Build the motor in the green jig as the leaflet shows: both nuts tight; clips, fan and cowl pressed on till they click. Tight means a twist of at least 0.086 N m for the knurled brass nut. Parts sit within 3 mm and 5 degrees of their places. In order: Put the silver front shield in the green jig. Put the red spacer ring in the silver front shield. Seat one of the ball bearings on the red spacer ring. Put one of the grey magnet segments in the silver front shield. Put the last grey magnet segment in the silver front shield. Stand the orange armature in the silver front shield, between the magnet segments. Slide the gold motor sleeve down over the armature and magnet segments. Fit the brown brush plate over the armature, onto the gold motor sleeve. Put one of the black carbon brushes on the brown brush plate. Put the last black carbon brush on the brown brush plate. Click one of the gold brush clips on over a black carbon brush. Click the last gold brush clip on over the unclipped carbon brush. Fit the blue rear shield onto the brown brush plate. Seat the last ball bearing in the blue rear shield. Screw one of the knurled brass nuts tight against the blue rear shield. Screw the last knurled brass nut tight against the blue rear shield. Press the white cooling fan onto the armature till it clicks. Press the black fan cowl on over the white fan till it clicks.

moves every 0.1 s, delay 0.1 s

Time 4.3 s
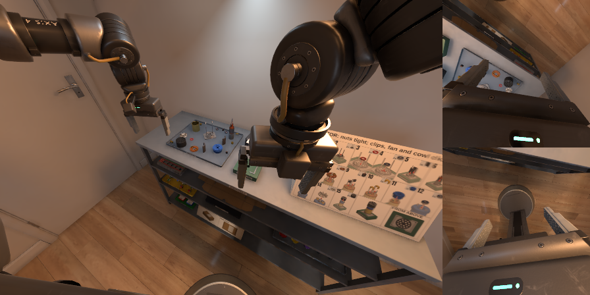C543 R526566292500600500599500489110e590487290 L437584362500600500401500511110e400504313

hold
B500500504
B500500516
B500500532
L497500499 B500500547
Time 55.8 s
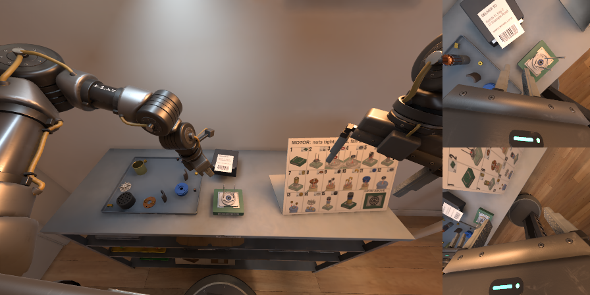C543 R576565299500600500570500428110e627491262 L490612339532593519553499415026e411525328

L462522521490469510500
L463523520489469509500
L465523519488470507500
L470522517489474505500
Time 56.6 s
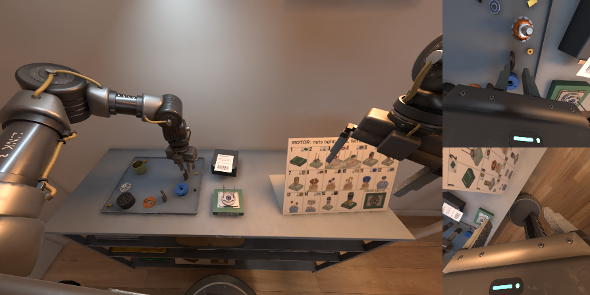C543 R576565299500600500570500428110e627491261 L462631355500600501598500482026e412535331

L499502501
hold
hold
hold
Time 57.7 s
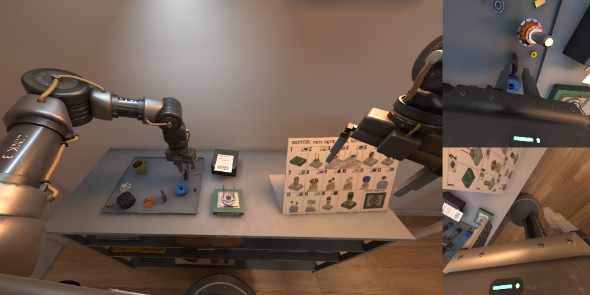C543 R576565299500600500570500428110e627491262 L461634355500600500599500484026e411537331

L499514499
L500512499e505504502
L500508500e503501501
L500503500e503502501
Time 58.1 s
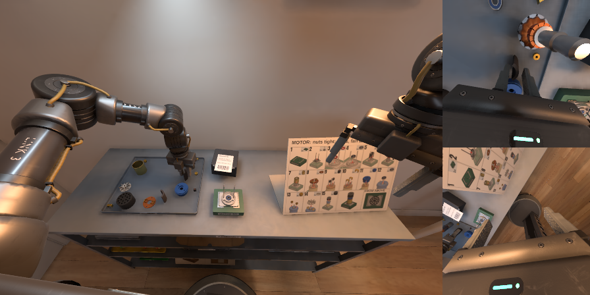C543 R576565299500600500570500428110e627491261 L461639355500600500598500483026e412540332

L500501500
L500500500
hold
L500500500500501500474
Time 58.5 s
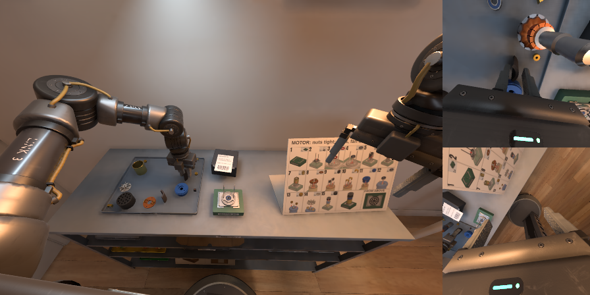C543 R576566299500600500570500428110e627491262 L461640355500600500598500483026e412540332

hold
hold
hold
hold
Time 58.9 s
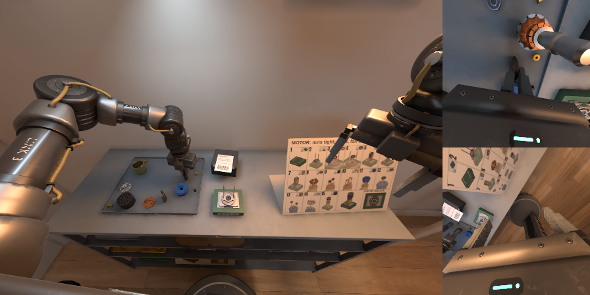C543 R576566299500600500570500428110e627491262 L460640355500600500598500482008e412540332

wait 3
L502495499500498500500
L505490497500495500500
L513483493500488500500
L521477489500481501500
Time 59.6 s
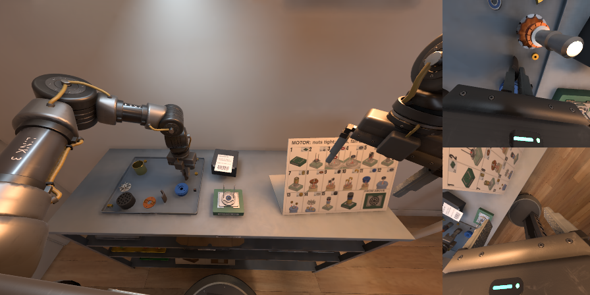C543 R576566299500600500570500428110e627491262 L461638355500600500599500485008e413539332

L529471485500474501500
L535469481500469500500
L538469480500467500500e527479500
L538471480499466500500e532474498
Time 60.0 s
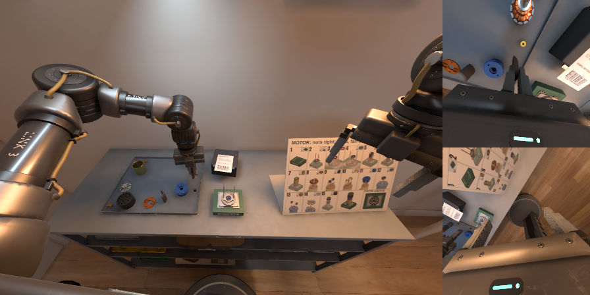C543 R576566299500600500570500428110e627491262 L471629350500600500599500514008e419534333

L538471480499465500500e532474496
L538472480500465500500e533474494
L538473480500465500500e533476493
L538475480500465500500e532483494
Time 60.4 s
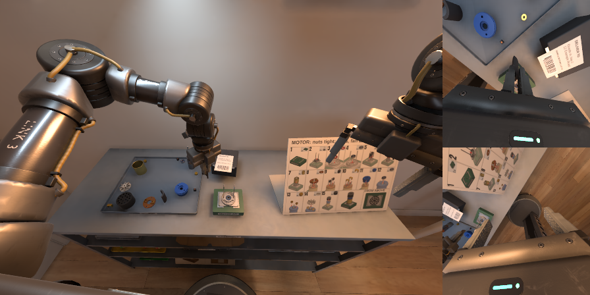C543 R576565299500600500570500428110e627491262 L489615340500600500576500565008e432523331

L536478481500467500500e531484492
L534481482500469500500e531482490
L528489485500474500500e525489493
L521498489500481500500e519500498
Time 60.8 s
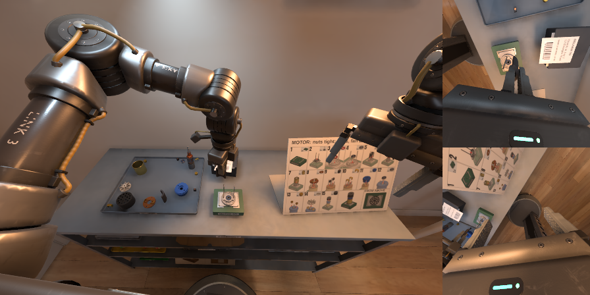C543 R576565299500600500570500428110e627491262 L502606333499600500543500591008e446515327

L511514494499489500500e511511503
L503528498e506519507
L499538500e504526510
L499541500e504528510
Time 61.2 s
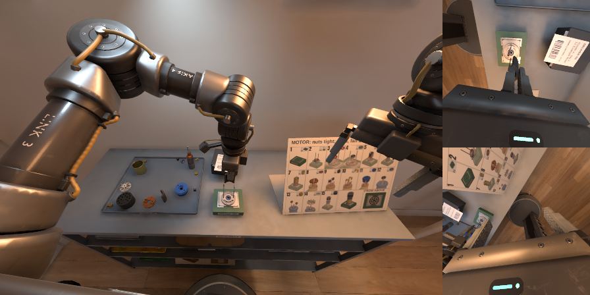C543 R576566299500600500570500428110e627491262 L509608329499600499520501598008e452519328

L500536500
L500526500
L500515500
L500507499501500499500
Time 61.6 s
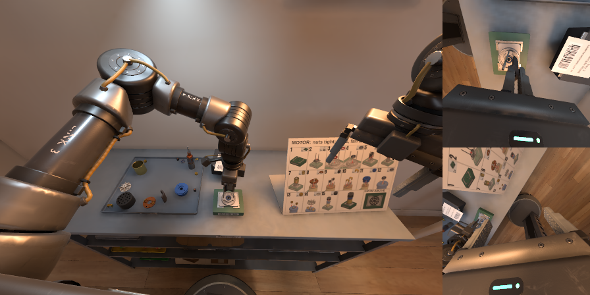C543 R576566299500600500570500428110e627491262 L509625329499600499520501598008e454529331

L500503499
hold
hold
hold
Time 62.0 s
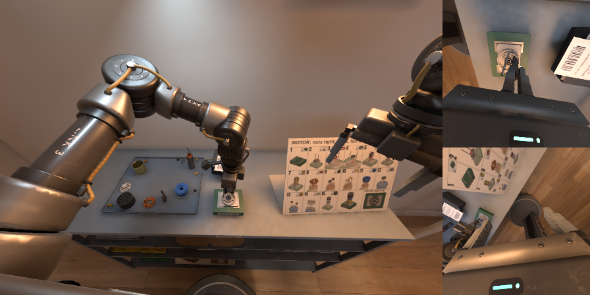C543 R576566299500600500570500428110e627491262 L509627329500600500520500598008e454531332

hold
L499499500
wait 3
L500501500
L500503500
